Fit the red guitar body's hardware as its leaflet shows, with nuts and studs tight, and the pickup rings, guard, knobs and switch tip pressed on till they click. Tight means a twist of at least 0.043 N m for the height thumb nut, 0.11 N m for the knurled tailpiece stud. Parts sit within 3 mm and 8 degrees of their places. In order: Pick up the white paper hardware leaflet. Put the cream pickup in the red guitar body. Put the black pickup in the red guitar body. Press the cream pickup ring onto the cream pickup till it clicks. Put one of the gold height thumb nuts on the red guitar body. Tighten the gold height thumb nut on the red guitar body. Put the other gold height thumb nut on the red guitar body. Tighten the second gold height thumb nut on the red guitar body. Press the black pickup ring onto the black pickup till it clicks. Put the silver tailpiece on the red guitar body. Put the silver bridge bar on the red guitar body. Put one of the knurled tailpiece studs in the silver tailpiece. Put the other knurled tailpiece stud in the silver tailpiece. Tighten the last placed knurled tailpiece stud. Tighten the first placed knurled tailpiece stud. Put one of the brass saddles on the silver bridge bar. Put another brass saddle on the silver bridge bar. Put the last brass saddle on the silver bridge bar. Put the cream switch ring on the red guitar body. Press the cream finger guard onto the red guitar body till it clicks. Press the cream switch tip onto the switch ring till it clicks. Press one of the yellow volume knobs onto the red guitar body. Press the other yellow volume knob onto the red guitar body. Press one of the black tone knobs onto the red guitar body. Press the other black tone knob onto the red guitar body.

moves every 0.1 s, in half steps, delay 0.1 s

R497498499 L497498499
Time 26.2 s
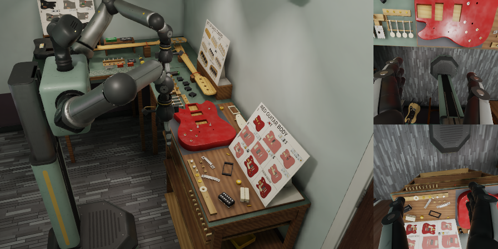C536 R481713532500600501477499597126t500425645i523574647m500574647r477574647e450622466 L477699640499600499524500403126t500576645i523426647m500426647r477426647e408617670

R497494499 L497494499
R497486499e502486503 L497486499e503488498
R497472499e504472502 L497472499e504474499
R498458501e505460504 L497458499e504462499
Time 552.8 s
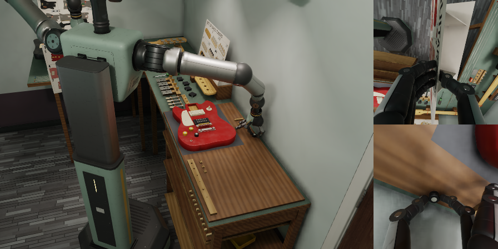C536 R601773610510598514422499563022t500476646i523599632m500515647r477602630e558653554 L351681702497600506459493591000t500509644i523494646m500494646r477494645e299601649

Rt500509497i500501499m500490496r500498501
Rt500514495i500498502m500484492r500495504
Rt500516494i500495504m500483492r500494505
R495498503i500494504r500494505
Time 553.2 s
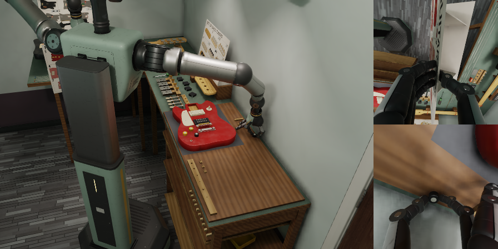C536 R601773610510598514422499563019t500477645i523597634m500513646r477599632e558653554 L351681702497600506459493591000t500509644i523494646m500494646r477494645e299601649

R495490503t500515495i500494504r500494505
R497478499t500512496i500494504m500486494r500493505
R497464495t500508498i500493504m500491497r500493505
R483438492t500506498m500492497r500496503
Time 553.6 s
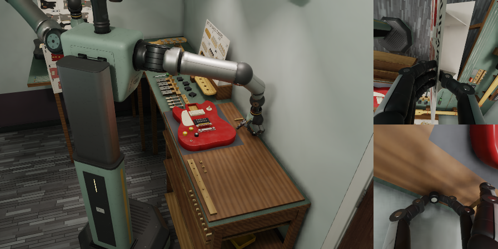C536 R600770610510598514422498563019t500478645i523589640m500514646r477591638e558652553 L351681703497600506459493591000t500509644i523494646m500494646r477494645e299601649

R462420489500502500500i500496502r500497502
R428440478500512500500t500507498i500496502m500490496r500499500
R398470471500522500500t500508498i500495502m500488496r500501499
R384490468500524500500t500510497m500486494r500499501
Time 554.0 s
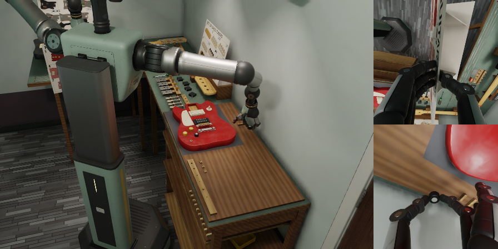C536 R589758607510598514426498567019t500478645i523583643m500515646r477587641e557645541 L351681702497600506459493591000t500509644i523494646m500494646r477494645e299601649

R379494469500524500500t500511497i500496502m500484494r500496502
R378496467500522500500t500512496m500482492r500497502
R380496466500520500500t500513496m500481492r500499500
R383494467501512502500r500498501
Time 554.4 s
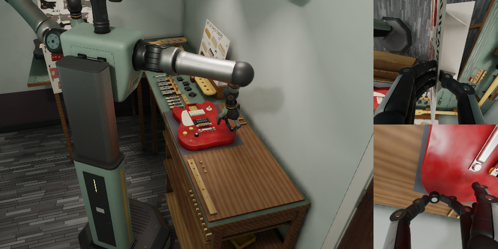C536 R563757600513598512439499579018t500478645i523579645m500514646r477585642e554642532 L351681703497600506459493591000t500509644i523494646m500494646r477494645e299601649

R380494466t500511496i500499500m500483492r500498501
R380496466t500510497m500484494r500497501
R381496468500500500500t500506498i500499500m500490496r500497501
R384496468t500505499i500501500m500491497
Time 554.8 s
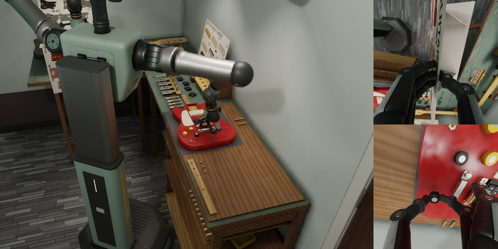C536 R538756593514598512442498582019t500479645i523577645m500514646r477582643e553640529 L351681702497600506459493591000t500509644i523494646m500494646r477494645e299601649

R387498469i500502499r500497501
R411506474501500502500i500502499r500498501
R436514479
R466510489
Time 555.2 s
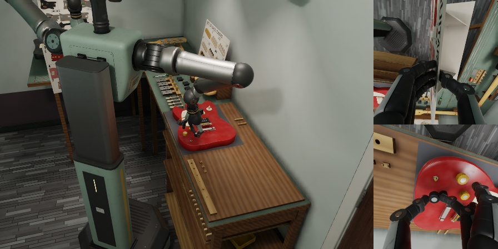C536 R518756588514598512443498582020t500478645i523579645m500515646r477580644e555644533 L351681703497600506459493591000t500509644i523494646m500494646r477494645e299601649

hold
hold
hold
Ri500501500r500501499
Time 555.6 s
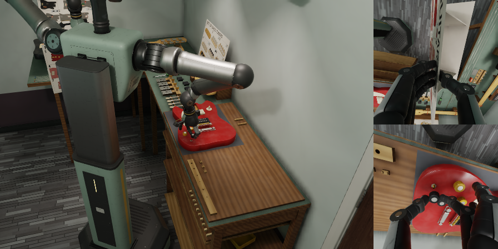C536 R513757587513598512442498582020t500478645i523579644m500515646r477579645e555646536 L351681703497600506459493591000t500509644i523494646m500494646r477494645e299601649

hold
R502500499
hold
hold
R501500497
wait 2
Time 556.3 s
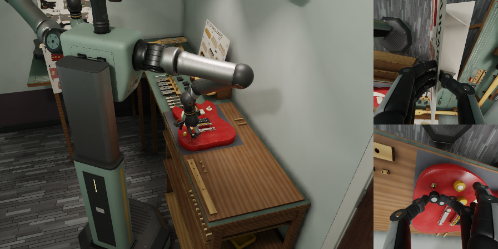C536 R514758587513598512442498582020t500478645i523580644m500515646r477580644e555646536 L351681703497600506459493591000t500509644i523494646m500494646r477494645e299601649

R495500496
R491502494
R490504492
R490504492
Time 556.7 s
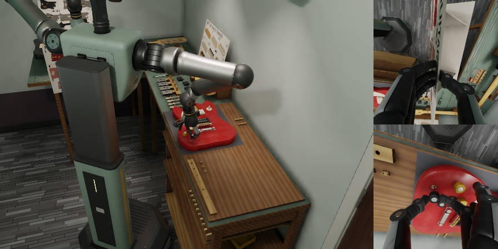C536 R513758586513598512442498582020t500478645i523580644m500515646r477580644e555646536 L351681703497600506459493591000t500509644i523494646m500494646r477494645e299601649

R490502492
R490502492498500501500
R493504493
R498506497
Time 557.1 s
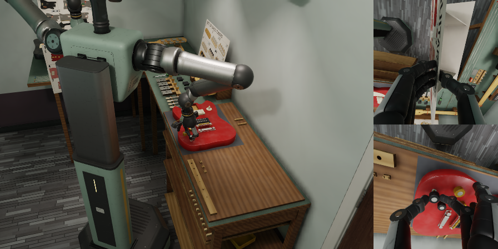C536 R511759585513599511442498582020t500478645i523580644m500515646r477580644e555647537 L351681702497600506459493591000t500509644i523494646m500494646r477494645e299601649

R502508499
R502508499
R502506499
R499504498
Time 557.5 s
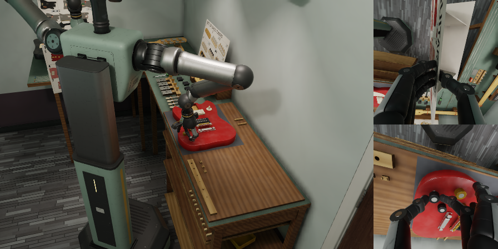C536 R511761585513599511443498582020t500478645i523580644m500515646r477580644e556648538 L351681703497600506459493591000t500509644i523494646m500494646r477494645e299601649

R498506497
R499508498
R499506498
hold
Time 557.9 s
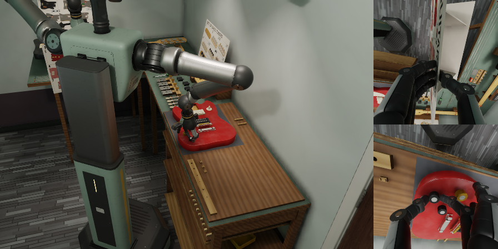C536 R511762585513599511443498582019t500478645i523580644m500514646r477580644e556649538 L351681703497600506459493591000t500509644i523494646m500494646r477494645e299601649

hold
Rm500492497
Rt500502499m500497499
Rt500499500m500501500
hold
Rt500499500m500501500
Rt500499500m500501500
Rt500497500m500502500
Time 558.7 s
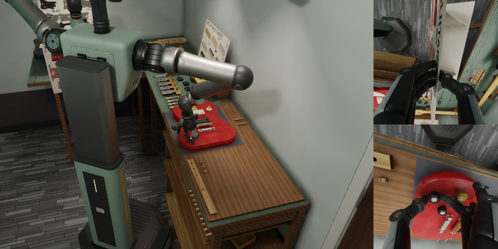C536 R511762585513599511442498582023t500476645i523580644m500516647r477580644e556649538 L351681703497600506459493591000t500509644i523494646m500494646r477494645e299601649

Rt500495500i500505497m500506500r500505497
Rt500497500i500513492m500506500r500512493
Rt500500499i500515491m500505500r500513492
Ri500515490r500515491
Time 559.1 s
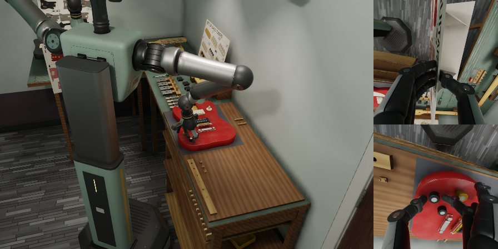C536 R511762585513599511442498582031t500472645i523585641m500521647r477585641e556649538 L351681703497600506459493591000t500509644i523494646m500494646r477494645e299601649

R501490497t500502500i500510492r500511493
R501480497i500506495r500507494
R503476493t500501500r500503497
R505478490i500502498
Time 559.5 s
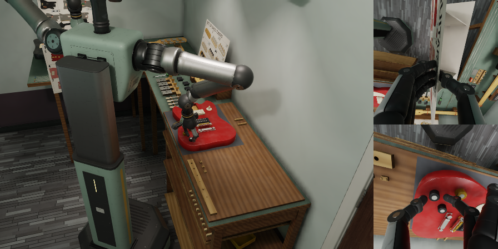C536 R511761585513599511442498582032t500474645i523599632m500523647r477600632e555648537 L351681703497600506459493591000t500509644i523494646m500494646r477494645e299601649

R512488482487500506500i500501499 Lr500513494
R521496474468500514500
R524502477467502512500
R514506488
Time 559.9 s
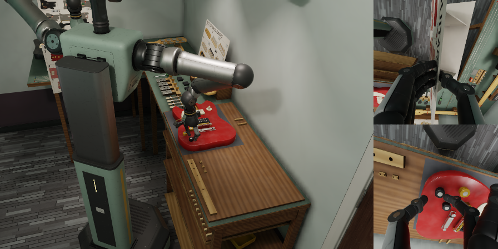C536 R513757582508600501442504582031t500475645i523602629m500523647r477602630e556647537 L351681702497600506459493591000t500509644i523494646m500494646r477494646e299601649

R503512493494500502500
R498514494
R499514496
R499516496m500502501
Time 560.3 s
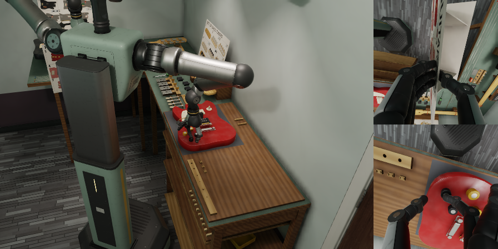C536 R515759581505600493443508581030t500475645i523602629m500522645r477602630e556648540 L351681703497600506459493591000t500509644i523494646m500494646r477494646e299601649

R501516494m500504502
Rm500505504
Rm500507505
Rm500508505
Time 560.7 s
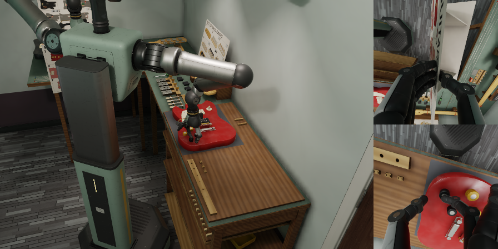C536 R514760581505600494443508581027t500475645i523602629m500519643r477602630e556649541 L351681703497600506459493591000t500509644i523494646m500494646r477494646e299601649

Rm500510506
R503504491m500511506
R503492491m500512506
R502490492m500512505
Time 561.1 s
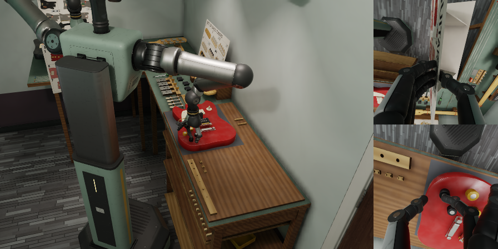C536 R514759581505600494443508581028t500475645i523602629m500520645r477602630e556648540 L351681703497600506459493591000t500509644i523494646m500494646r477494646e299601649

R499498496
R497508499
R498516501
R499522498m500506501
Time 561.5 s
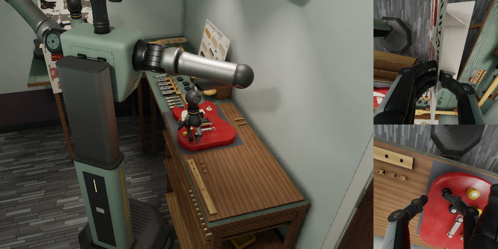C536 R515758580505600493443508581033t500475645i523602629m500525648r477602630e556648540 L351681702497600506459493591000t500509644i523494646m500494646r477494646e299601649

R502526496
R503524493
Rm500511504
Rm500512505
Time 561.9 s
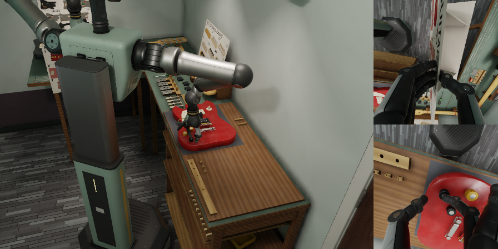C536 R514760581504600494442507581028t500475645i523602629m500520644r477602630e556648540 L350681703498600506459493591000t500509644i523494646m500494646r477494646e299601649

Rm500513506
Rt500499500m500515506
R505510490m500517506
R505496490m500518507
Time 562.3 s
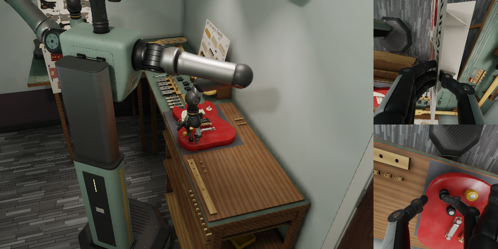C536 R514760581504600494442507582028t500475645i523602629m500520644r477602630e556648540 L350681703497600506459493591000t500509644i523494646m500494646r477494646e299601649

R503482493t500499500m500517506
R501470497m500515504
R500460529502500499500m500499499
R501452578506500501500m500490497
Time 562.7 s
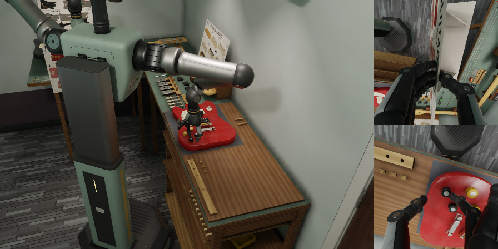C536 R515756580504600493443508582046t500474645i523602629m500537651r477602630e556647539 L351681702497600506459493591000t500509644i523494646m500494646r477494646e299601649

R501450612505500504500m500489496e517514577
R503452625506500506500
R502464613505500504500m500496499
R501482585505500504500
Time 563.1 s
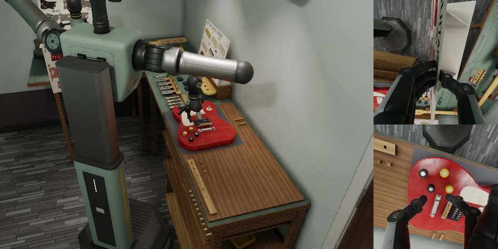C536 R515745602502600498442503582036t500473645i523602629m500527647r477602630e558649552 L351681703497600506459493591000t500509644i523494646m500494646r477494646e299601649

R499492553m500499500
R498498518
hold
hold
